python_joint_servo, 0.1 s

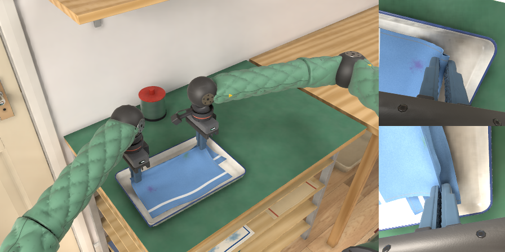R joints 83 29 -85 106 -96 93 -13, 721 3 50, 0 0 -100, 100 -1 0, 3. L joints 78 52 -78 112 83 -95 -31, 722 243 51, 0 0 -100, 100 0 0, 10. Torso joints 530. Base. Camera 41 523 838, 63 -44 -64, -58 -82 -1
right.servo_j([1.451, 0.510, -1.489, 1.848, -1.674, 1.618, -0.233])
right.gripper.move(0.003)
left.servo_j([1.353, 0.913, -1.361, 1.958, 1.455, -1.651, -0.548])
left.gripper.move(0.010)
torso.move(0.530)
base.move(0.000, 0.000, 0.000)

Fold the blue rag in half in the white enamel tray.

right.servo_j([1.435, 0.500, -1.501, 1.804, -1.698, 1.598, -0.267])
left.servo_j([1.335, 0.893, -1.369, 1.915, 1.428, -1.630, -0.573])
left.gripper.move(0.005)
